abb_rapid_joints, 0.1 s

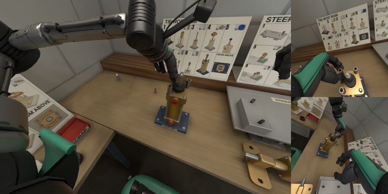R joints 111 66 -69 108 119 -83 -21, 442 -184 1121, 1 0 -100, 34 94 1, 26, tips 14 26 124, 24 67 125, 6 67 125, -10 40 66, -21 39 59. L joints 125 54 -95 130 72 -76 103, 466 76 1048, 10 -34 -93, -96 -27 -1, 9, tips 15 -35 125, 24 -57 126, 6 -60 126, -10 -40 66, -22 -39 59. Torso joints 205. Base. Head 24 36. Camera 155 34 1255, 62 33 -71, 40 -91 -7
T_ROB_R: MoveAbsJ [110.6,65.7,-68.8,107.9,118.6,-82.8,-21.4], vmax, fine, tool0;
T_ROB_R: g_MoveTo 25.8;
T_ROB_R: Set_thumb [14.5,26.5,124.0];
T_ROB_R: Set_index [23.7,67.1,125.2];
T_ROB_R: Set_middle [6.2,67.5,124.9];
T_ROB_R: Set_ring [-9.9,40.2,65.9];
T_ROB_R: Set_little [-21.1,38.7,59.3];
T_ROB_L: MoveAbsJ [125.3,54.0,-95.0,130.5,72.2,-76.4,102.8], vmax, fine, tool0;
T_ROB_L: g_MoveTo 9.1;
T_ROB_L: Set_thumb [15.3,-34.5,124.9];
T_ROB_L: Set_index [24.0,-57.5,126.0];
T_ROB_L: Set_middle [6.5,-59.8,126.0];
T_ROB_L: Set_ring [-9.7,-40.4,66.5];
T_ROB_L: Set_little [-21.6,-38.8,59.4];
Set_torso [204.8];
Set_base [0.0,0.0,0.0];
Set_head [24.1,36.1];

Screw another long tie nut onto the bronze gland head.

T_ROB_R: MoveAbsJ [110.4,65.8,-68.9,107.9,118.6,-82.7,-21.6], vmax, fine, tool0;
T_ROB_R: Set_thumb [14.6,26.4,124.0];
T_ROB_R: Set_ring [-10.3,39.5,65.4];
T_ROB_R: Set_little [-20.7,38.6,59.2];
T_ROB_L: MoveAbsJ [121.8,60.2,-93.6,126.3,83.0,-62.0,70.6], vmax, fine, tool0;
T_ROB_L: g_MoveTo 0.0;
T_ROB_L: Set_thumb [16.3,-47.5,119.9];
T_ROB_L: Set_index [23.0,-51.5,123.0];
T_ROB_L: Set_middle [5.5,-51.8,122.0];
T_ROB_L: Set_ring [-9.8,-40.4,63.5];
T_ROB_L: Set_little [-20.6,-39.7,57.4];
Set_base [-0.1,0.0,0.0];
